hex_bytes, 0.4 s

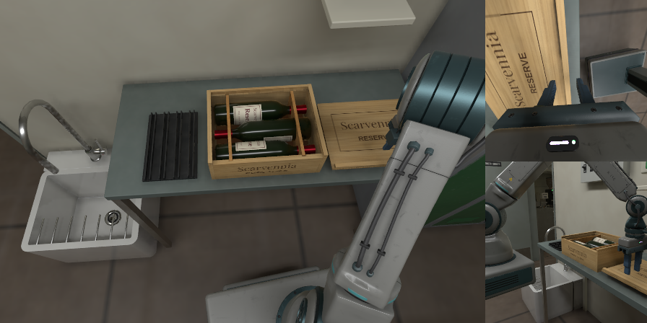R 420 739 417, 0 100 -1, 7 -1 -100, 40. Base. Camera 824, -1 88 47, 100 1 0

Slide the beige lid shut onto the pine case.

84F8059D9800800800A20800800800
